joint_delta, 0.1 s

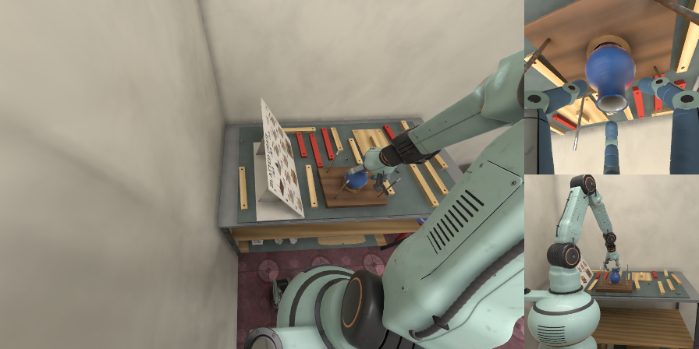R joints 29 18 129 41 12 -109, 412 -196 160, 35 -7 -94, 71 67 22, 72, tips 0 -42 146, 39 23 147, -39 22 146. Torso joints 319. Base. Camera 38 206 737, 54 -3 -84, -5 -100 0

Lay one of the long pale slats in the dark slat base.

R502458499389539607501t500499500i500500500m500500500
